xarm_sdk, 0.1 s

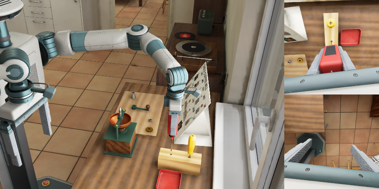R 448 -358 460, 0 0 -100, 0 -100 0, 128. L 728 159 220, 0 0 -100, 28 -96 0, 42. Base. Camera 987 -892 1080, -30 79 -54, 93 36 1
right.set_servo_cartesian([448.3, -358.1, 460.4, -179.9, 0.1, 0.0])
right.set_gripper_position(850)
left.set_servo_cartesian([727.5, 159.3, 219.8, -179.9, -0.3, 16.1])
left.set_gripper_position(278)
base.move(0.0, 0.0, 0.0)

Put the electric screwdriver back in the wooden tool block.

right.set_servo_cartesian([448.2, -358.1, 460.4, -179.9, 0.1, -0.1])
left.set_servo_cartesian([728.5, 159.9, 216.9, -179.9, 0.5, 12.6])
left.set_gripper_position(185)
